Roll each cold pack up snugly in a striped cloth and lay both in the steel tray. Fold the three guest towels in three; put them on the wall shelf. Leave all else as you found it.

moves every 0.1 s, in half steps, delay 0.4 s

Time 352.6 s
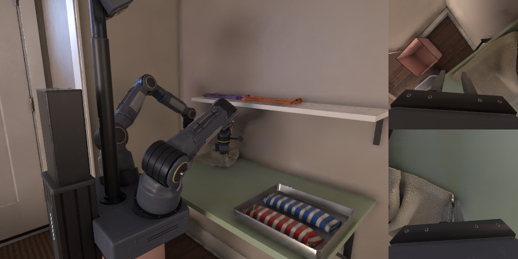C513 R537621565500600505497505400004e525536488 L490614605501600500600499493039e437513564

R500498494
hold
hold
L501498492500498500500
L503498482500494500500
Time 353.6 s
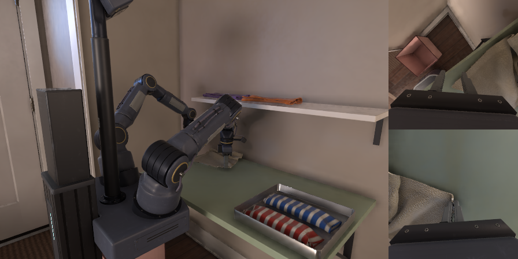C513 R539621559500600504496504400004e528533484 L491614603501600500600499496039e437513564

L506512466500476496500
L502514477501480498500
L500512487501486498500
L500516496
L499516497
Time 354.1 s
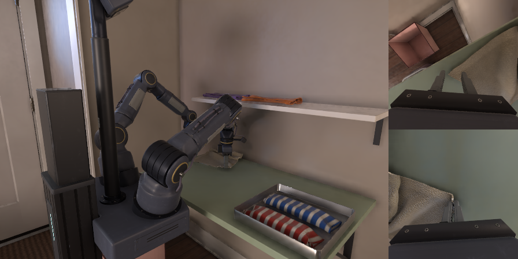C513 R539621559500600504496504400004e528533484 L493616591504600501599496515039e438508559

L500514500500500500500
L501508498
hold
L499500497
hold
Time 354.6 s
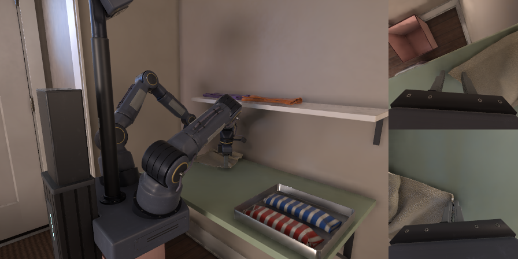C513 R539621559500600504496504400004e528533484 L493620589505600501597495523039e439509559

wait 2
L499500497
L499502497
hold
L501504498
hold
L501502498500500500495
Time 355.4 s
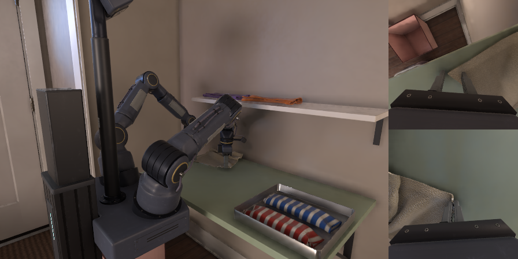C513 R539621559500600504496504400004e528533484 L493621589505600501597495523039e440509559

L503502499
R501498498 L504502500500500500489
L504502500
L503502499499500502493
L504502500
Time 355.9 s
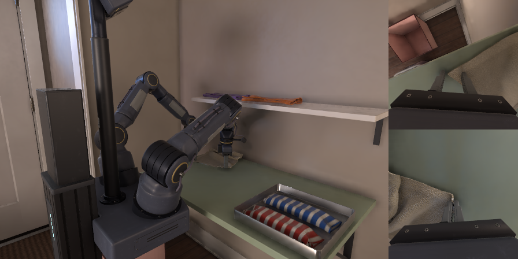C513 R539621559500600505496505400004e528533484 L493622589505600501597495523039e440510559

L504502500499500502495
L506504500
L504504500500500500494
L506502500
L504502500502500501497
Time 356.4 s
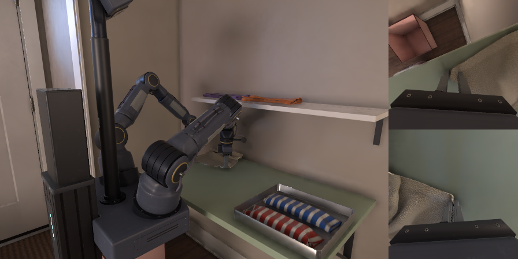C513 R539621559500600505496505400004e528533484 L494622589505600501597495523021e441510560

L506504500
L504502500500500500495
L504502500
L504504500
hold
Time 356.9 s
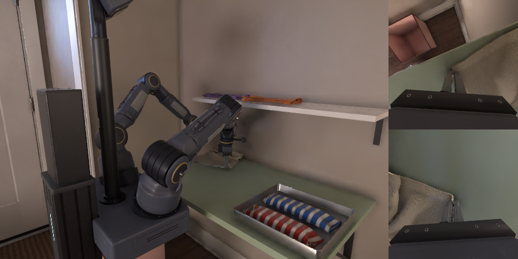C513 R539621559500600505496505400004e528533484 L496622590505600501597495523007e442511560

L501502498
hold
hold
hold
R499496497501500498500 L501500498502500501500
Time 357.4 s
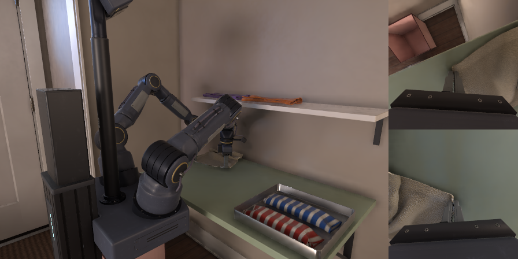C513 R539621559500600505496505400004e528533484 L497622590505600501597495523003e443512560

R497494497501500496500 L499498497503500499500
R496488494504500491500 L499492497506502496500
R493484491507500488500 L499484497509502493500
R492474488508500484500 L500476496512504492500
R490470488510502485500 L500470494514506492500
R490464486510502485500 L502462494514508490500
R492460482512502485500 L502456494515510489500
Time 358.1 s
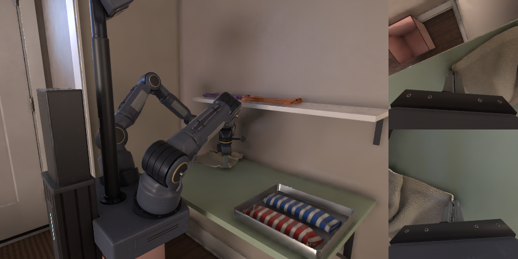C513 R539620559504600506496506400004e528530483 L497621590507600504597493522003e442511559

R493452480514502486500 L505450493513512488500
R493450478513502488500 L505448491513512488500
R495448479511502487500 L508446490513512488500
R496448477511502487500 L506446489515510489500
R496446477511502489500 L504446489514510490500
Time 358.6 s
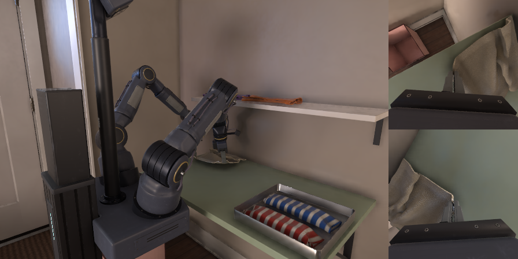C513 R536611555518597516497516401004e523518478 L498612589516598515597482514003e437503553

R498446476510502491500 L505444487512510492500
R500446477507502492500 L506446485509508493500
R498446476507500492500 L506446483508506495500
R498446476505500493500 L505446481508506495500
R501444475505500493500 L506442479508506495500
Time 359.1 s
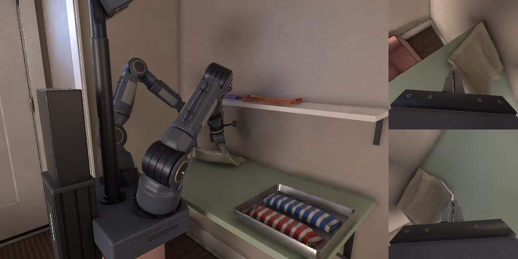C513 R535597550529593525497527404004e517504468 L499598587527593525596471502003e429495546

R501444475507500494500 L507442477508506495500
R502444473507500494500 L507444477508506495500
R504442474507500494500 L507442477508506495500
R504442474505500493500 L507444477508506497500
R505442476505500493500 L507444477508504495500
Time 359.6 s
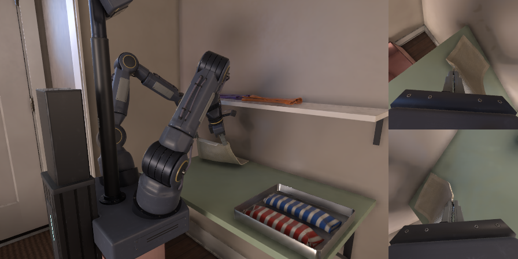C513 R536583544535589529498532405004e513496458 L501584582534589530594466494003e421490540

R505442476507500494500 L507442477508504495500
R505444476507500494500 L507444477507502494500
R507444475507500492500 L508444478507502494500
R507442475505500491500 L508442478507500492500
R507442475505500491500 L509442476507500492500
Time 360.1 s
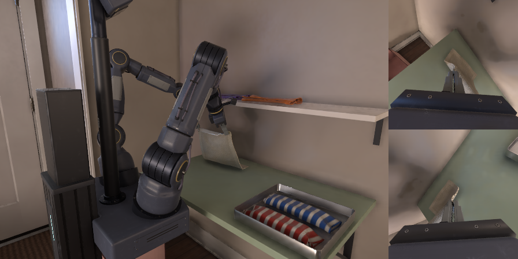C513 R537568537540585534501537407004e510490446 L503569577539585535592463487003e413486534

R507442477507500494500 L508442478505500493500
R507444477507500494500 L508444478505500493500
R508442478507500494500 L507442475507500492500
R508444478507500492500 L507444475507500492500
R508448478507500494500 L508446478507500494500
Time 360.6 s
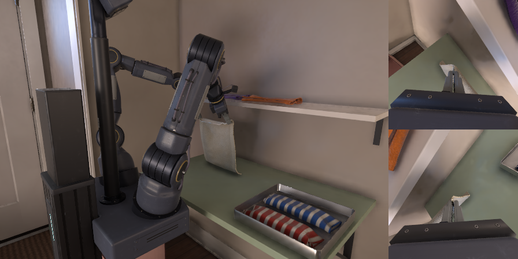C513 R539554531545581538503541409004e506486434 L505554571544581539590458484003e407485530

R507456481505500493500 L507456481504500495500
R505468487 L505468487503500497500
R503480493503500497500 L501480492501500496500
R501488496 L500490494
hold
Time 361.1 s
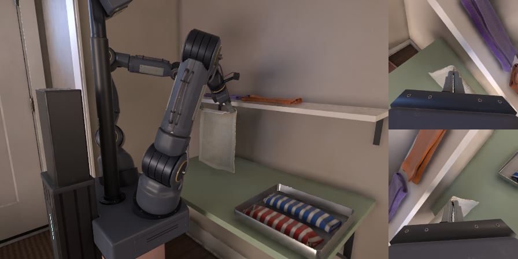C513 R541540526549576542506546411004e503485425 L508540565549576543587454482003e403484528

hold
L498498499
hold
hold
hold
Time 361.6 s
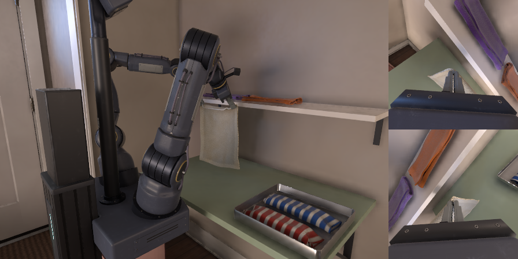C513 R542536525551574543506547412004e502485422 L508537564550575544586453482003e402484527

R498500499 L496500499
hold
hold
L498498499
hold
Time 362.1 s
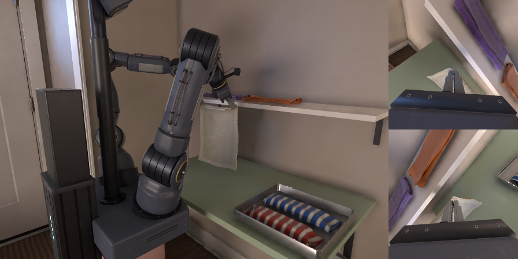C513 R542536525551574543506547412004e502485422 L508537564550575544586453482003e402484527

hold
hold
hold
hold
hold
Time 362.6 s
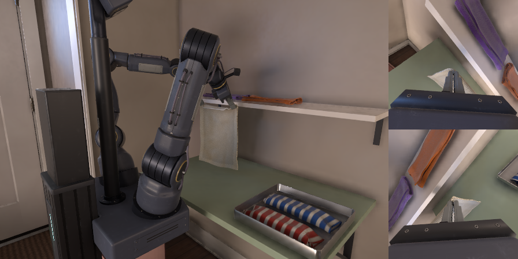C513 R542537525551574543506547412004e502485422 L508537564550575544586453482003e401484527

hold
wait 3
R496504499500500500500 L497502497
R495510496 L495510496
R492522493499500502500 L491520495500502500500
R490530488 L488526491499502502500
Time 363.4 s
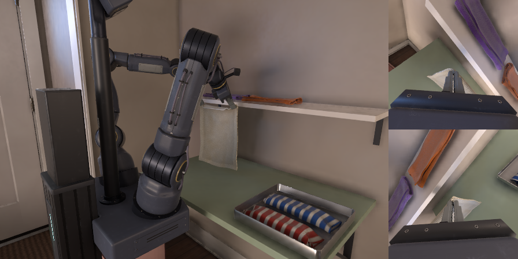C513 R542536525551574543506547412004e502485422 L508537564550575544586453482003e401484527

R483536483499500502500 L482532485499502504500
R476536478497498503500 L477536481499500504500
R471534476496498505500 L471534476497500503500
R468532473496500505500 L468532473496500505500
R466530470496500505500 L466530470496500505500
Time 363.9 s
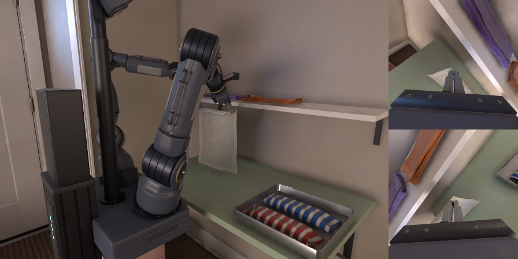C513 R540542523550575543506546412004e502485422 L506542563550575543587454481003e401484527

R464528469496500505500 L466530470495500507500
R464530469495500507500 L464528469493500506500
R464528469493500506500 L464528469493500506500
R466530470493500508500 L464530469493500508500
R466532470493500508500 L466532470493500508500
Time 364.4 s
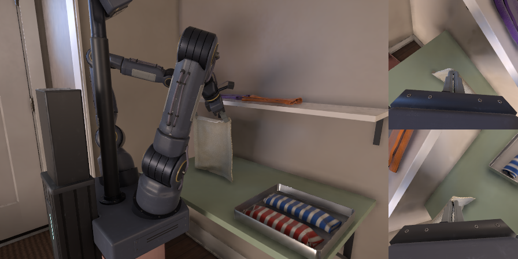C513 R532551517547579540504544410004e500484418 L499551556547578541588457482003e396485526

R468536471492500510500 L468536471492500510500
R469536473492500510500 L469536473494500511500
R472534477493500508500 L472534477495500509500
R475530480493500506500 L475530480493500506500
R482522485496500505500 L482520487494500504500
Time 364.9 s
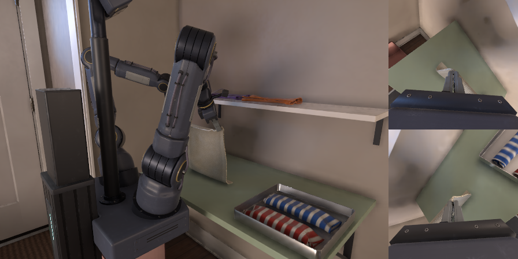C513 R524559509541584536502538408004e498484414 L490559549542584536591461485003e392485525

R491514490496500505500 L488512491497500503500
R496506494 L495506496499500504500
hold
hold
hold
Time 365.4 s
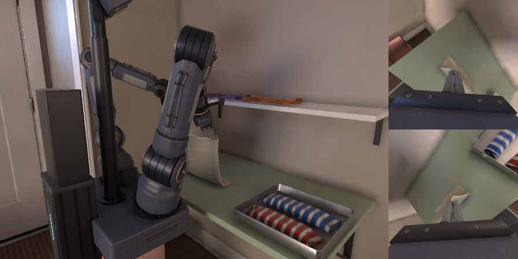C513 R518567504536588531499534406004e498484414 L484567544536588531593466487003e391486525

hold
hold
R502498501 L502498501 B499500500
R504498501 L504498501 B497500500
R506498502 L503500503 B496500500
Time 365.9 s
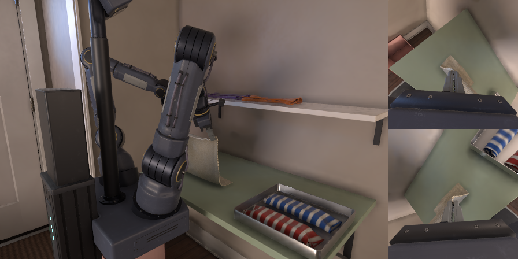C513 R518568504535588531499533406004e498484414 L484568544535588531594467487003e391485525

R505498504 L505498504 B495500500
R506500507 L508498507 B495500500
R510500508 L510500508 B493500500
R512498509 L510500508 B492500500
R512498509 L512498509 B491500500
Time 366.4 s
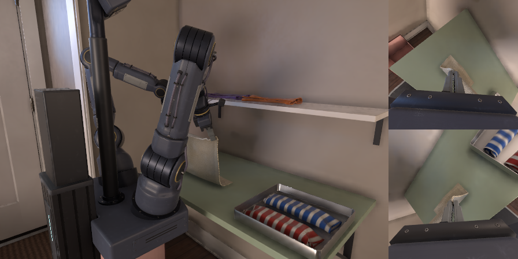C513 R518567504535588531499533406004e498484414 L484568544535588531594467487003e391485525

R513498511 L513498511 B490500500
R517500513 L517498513 B489500500
R517500513 L516498515 B488500500
R517498513 L518498515 B488500501
R520498516 L520500516 B487500501
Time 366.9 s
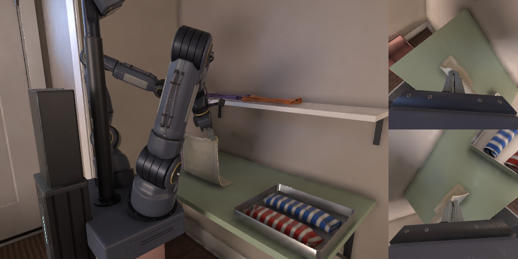C513 R518567504535588531499533406004e496484414 L484567544535588531594467487003e392485523

R521498519 L521498519 B486500500
R521498519 L521498519 B485500500
R521498517 L521498519 B485500500
R523498517 L523500519 B485500500
R525500520 L525498520 B484500500
